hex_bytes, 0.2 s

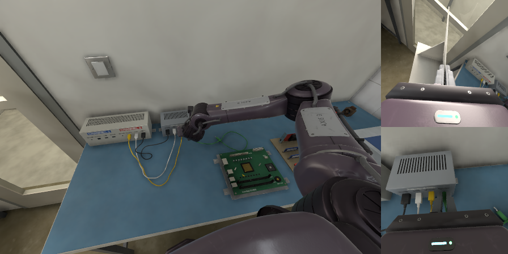R -14 538 505, -12 70 71, 98 0 17, 9. L -677 220 28, -30 63 71, 72 -34 61, 3. Base. Head -25 46. Camera 598, 0 72 69, 100 0 0

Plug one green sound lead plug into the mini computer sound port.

84380383C80182C7FCFFF7FB7FA7F1800800800FF77FB8007FF800800
